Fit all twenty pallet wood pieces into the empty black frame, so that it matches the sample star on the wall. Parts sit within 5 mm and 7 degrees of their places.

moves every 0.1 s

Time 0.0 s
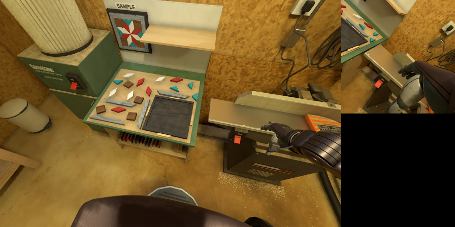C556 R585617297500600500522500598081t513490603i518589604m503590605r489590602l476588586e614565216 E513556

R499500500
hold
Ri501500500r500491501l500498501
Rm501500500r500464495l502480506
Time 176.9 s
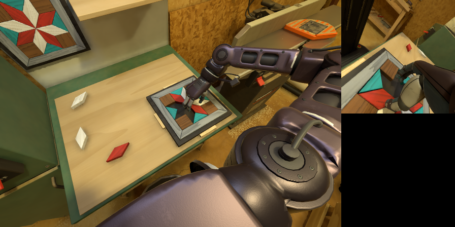C558 R520612327500600500415500447048t513509605i520570606m505569606r492534552l482533547e589551304 E468558

R444498484500497500500l501500501e471502531
R437500482500496500500r500500502l501500501e464500535
R437500482l500500501
R437500482500497500500l500500502
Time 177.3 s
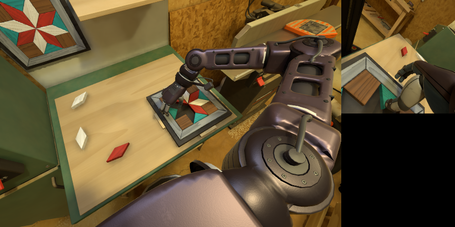C558 R501612322501600500417501443048t513509605i520570606m505569606r492534554l482533548e576552317 E468558

R436499482500497501500r500500501
R436500482500497501500e443500528
R437500481500497501500
R437500482500497500500
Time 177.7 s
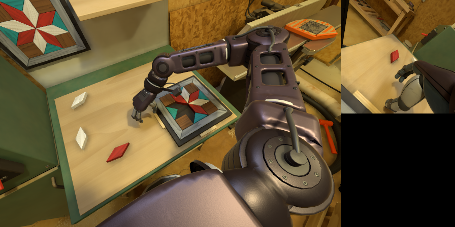C558 R473612314501600500420501440048t513509605i520569606m505569606r492534555l482533550e554552329 E468558

R437500482500497500500
R436500482500497501500
R436500481500497501500e437501503
R436500481500497501500
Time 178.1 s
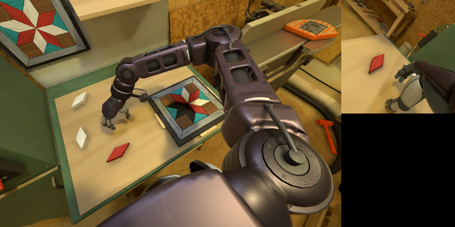C558 R452612308501600499423500437048t513509605i520569606m505569606r492534555l482533550e528554332 E468558

R437500482501497501500
R436500482501497501500
R439501483501497501500e440506482
R449506485500498500500e448507480
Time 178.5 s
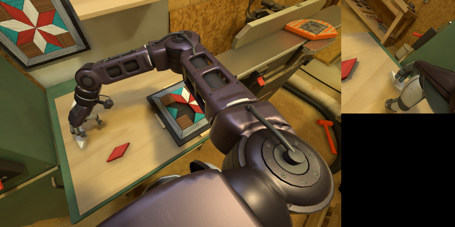C558 R425612300501600500426500433048t513509605i520569606m505569606r492534555l482533550e504556328 E468558

R461511489500498501500
R476516493
R487517497
R495511499
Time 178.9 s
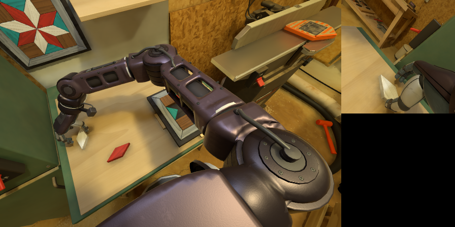C558 R413618297500600499427500431048t513509605i520569606m505569606r492534555l482533550e493561322 E468558

hold
R500500499
hold
R500500499
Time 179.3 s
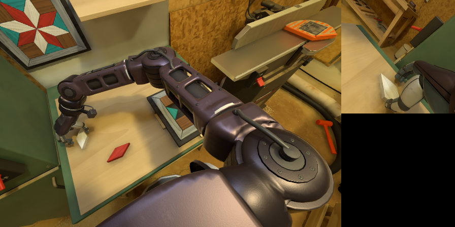C558 R413619297500600500427500432048t513509605i520569606m505569606r492534555l482533550e492562321 E468558

hold
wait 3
R501505498t500505500i500496500m500495500
R502510498
R502512498t500505500i500495500m500494500
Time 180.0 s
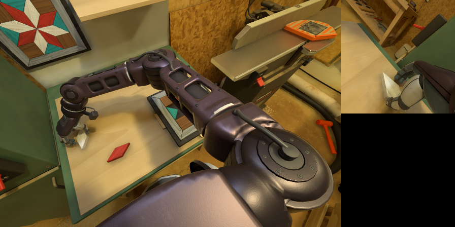C558 R413622297500600500427500432040t513513605i520566606m505565606r492534555l482533550e493563321 E468558

R501510499t500504500i500494500m500494500
R500507499501499499500t500504500i500494500m500494500
Rt500499500i500493500m500499500
Rt500504499i500497499m500498499
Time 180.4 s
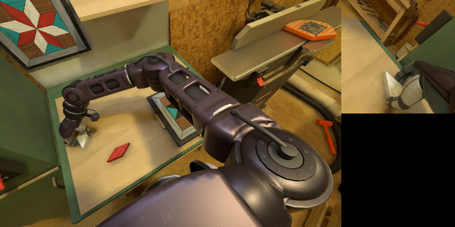C558 R413624297501600500428501431036t513513605i520560606m505561606r492534555l482533550e492565321 E468558

R500500499t501511498i500495498m500495498r500500498l500500499
Rt501518496i499493498m500493497l501500498
Rt501518496i499492498m500492497r500500497
Rt501518496i499491498l501500498
Rr500500498l500500498
Rr500500498l500500498
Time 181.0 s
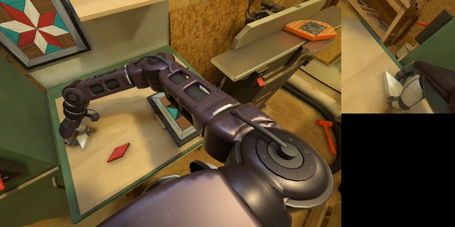C558 R413624297501600500428501431033t513515604i520560605m506561605r492534552l483533547e492565321 E468558

R500498499r500500498l500500498
R500492499
R500484499t502517497r500500498l500501498
R500480499
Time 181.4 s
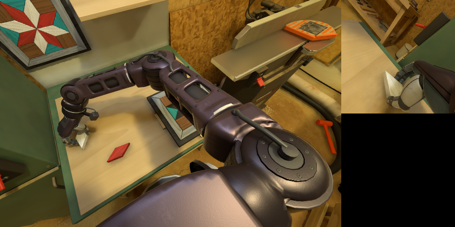C558 R413622297501600500428501431033t513515604i520560605m506561605r492534550l482533545e492563321 E468558

R500479499500501500500
R503481500500502500500m499492498r500501498l500501499e506484506
R507484502500504500500
R518488507500510500500
